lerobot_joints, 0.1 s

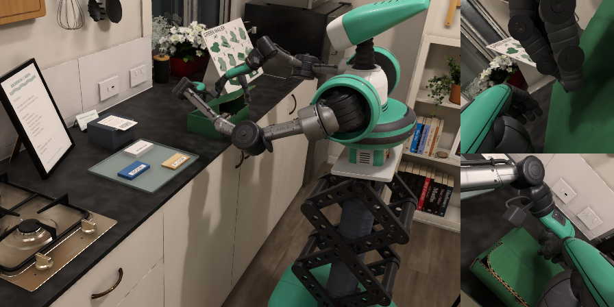R joints 85 22 -63 110 48 -100 62, 489 24 1036, 2 -1 -100, 98 18 2, 96, tips 15 -14 122, 21 105 125, 4 107 125, -12 107 122, -28 105 102. L joints 66 14 -36 60 91 -67 -58, 642 -12 962, 12 -45 -89, -21 86 -46, 41, tips 14 -19 124, 21 -75 125, 4 -75 126, -12 -75 122, -28 -78 109. Torso joints 231. Base. Camera -172 1481 1631, 37 -81 -46, -90 -44 6
{"right_j1.pos": 84.9, "right_j2.pos": 21.7, "right_j3.pos": -63.4, "right_j4.pos": 110.0, "right_j5.pos": 48.2, "right_j6.pos": -100.1, "right_j7.pos": 62.3, "right_grip.pos": 100, "right_thumb_x.pos": 15.2, "right_thumb_y.pos": -14.2, "right_thumb_z.pos": 122.3, "right_index_x.pos": 21.1, "right_index_y.pos": 104.7, "right_index_z.pos": 124.6, "right_middle_x.pos": 3.7, "right_middle_y.pos": 106.6, "right_middle_z.pos": 125.0, "right_ring_x.pos": -12.3, "right_ring_y.pos": 106.7, "right_ring_z.pos": 121.8, "right_little_x.pos": -28.3, "right_little_y.pos": 104.7, "right_little_z.pos": 101.9, "left_j1.pos": 66.4, "left_j2.pos": 13.9, "left_j3.pos": -35.5, "left_j4.pos": 59.8, "left_j5.pos": 90.8, "left_j6.pos": -66.7, "left_j7.pos": -57.8, "left_grip.pos": 42, "left_thumb_x.pos": 14.3, "left_thumb_y.pos": -19.0, "left_thumb_z.pos": 124.1, "left_index_x.pos": 20.9, "left_index_y.pos": -74.5, "left_index_z.pos": 125.5, "left_middle_x.pos": 4.2, "left_middle_y.pos": -74.6, "left_middle_z.pos": 125.5, "left_ring_x.pos": -12.2, "left_ring_y.pos": -75.4, "left_ring_z.pos": 121.5, "left_little_x.pos": -27.5, "left_little_y.pos": -77.5, "left_little_z.pos": 109.4, "t1.pos": 230.9, "forward.pos": 0.0, "left.pos": 0.0, "turn_left.pos": 0.0}

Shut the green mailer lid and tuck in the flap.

{"right_j1.pos": 82.0, "right_j2.pos": 24.5, "right_j3.pos": -66.3, "right_j4.pos": 115.6, "right_j5.pos": 41.1, "right_j6.pos": -96.8, "right_j7.pos": 65.3, "right_grip.pos": 100, "right_thumb_x.pos": 15.0, "right_thumb_y.pos": -12.1, "right_thumb_z.pos": 122.6, "right_index_x.pos": 21.1, "right_index_y.pos": 105.8, "right_index_z.pos": 123.8, "right_middle_x.pos": 3.7, "right_middle_y.pos": 106.3, "right_middle_z.pos": 124.7, "right_ring_x.pos": -12.3, "right_ring_y.pos": 106.9, "right_ring_z.pos": 121.8, "right_little_x.pos": -28.4, "right_little_y.pos": 103.9, "right_little_z.pos": 102.5, "left_j1.pos": 66.4, "left_j2.pos": 13.8, "left_j3.pos": -35.5, "left_j4.pos": 59.7, "left_j5.pos": 90.8, "left_j6.pos": -66.6, "left_j7.pos": -57.8, "left_grip.pos": 42, "left_thumb_x.pos": 14.6, "left_thumb_y.pos": -18.8, "left_thumb_z.pos": 124.1, "left_index_x.pos": 20.9, "left_index_y.pos": -74.6, "left_index_z.pos": 125.4, "left_middle_x.pos": 4.2, "left_middle_y.pos": -75.2, "left_middle_z.pos": 125.5, "left_ring_x.pos": -12.2, "left_ring_y.pos": -76.0, "left_ring_z.pos": 121.5, "left_little_x.pos": -27.6, "left_little_y.pos": -78.2, "left_little_z.pos": 109.4, "t1.pos": 230.8, "forward.pos": 0.0, "left.pos": 0.0, "turn_left.pos": 0.0}
